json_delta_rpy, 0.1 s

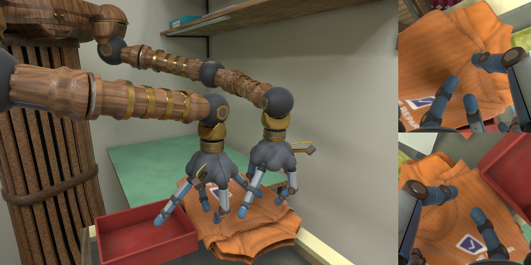R 699 -45 983, -3 2 -100, -81 58 4, 35, tips 0 -28 179, 146 0 158, 0 27 179, -145 0 159. L 815 103 983, -4 3 -100, 97 -23 -4, 36, tips 0 28 179, 145 0 159, 0 -27 179, -146 0 158. Base. Camera 969 -572 1377, -48 83 -28, 87 49 -3

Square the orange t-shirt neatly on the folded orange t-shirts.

{"right": {"position": {"x": 0.1, "y": -0.3, "z": -1.3}, "rotation": {"roll": 0.3, "pitch": 0.0, "yaw": 0.0}}, "left": {"position": {"x": -0.1, "y": -0.1, "z": -1.1}}}
